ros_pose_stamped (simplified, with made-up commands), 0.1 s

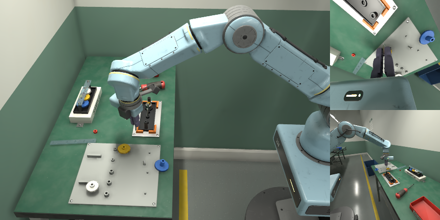R 678 -2 93, -8 -11 -99, -82 57 0, 4. Base. Camera 555 698 741, 3 -76 -65, -100 -4 0
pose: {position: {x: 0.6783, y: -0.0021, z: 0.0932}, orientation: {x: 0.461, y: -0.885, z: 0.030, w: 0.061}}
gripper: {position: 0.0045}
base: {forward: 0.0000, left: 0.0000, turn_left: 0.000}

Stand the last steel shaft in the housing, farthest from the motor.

pose: {position: {x: 0.6630, y: -0.0519, z: 0.0914}, orientation: {x: 0.277, y: -0.958, z: 0.017, w: 0.065}}
gripper: {position: 0.0000}
